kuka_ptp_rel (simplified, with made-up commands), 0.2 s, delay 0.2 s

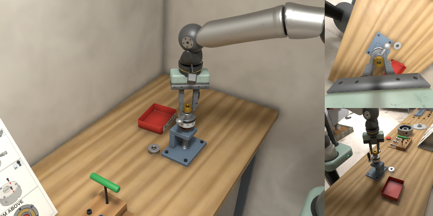R joints 13 18 19 94 -6 70 -118, 538 24 179, 0 0 -100, 80 60 0, 28. Torso joints 452. Camera 146 790 747, 44 -70 -56, -84 -55 2

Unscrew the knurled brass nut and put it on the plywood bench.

PTP_REL {A1 1.17, A2 0.17, A3 1.52, A4 -0.02, A5 -0.53, A6 0.07, A7 -9.70}
GRIP(0.0)
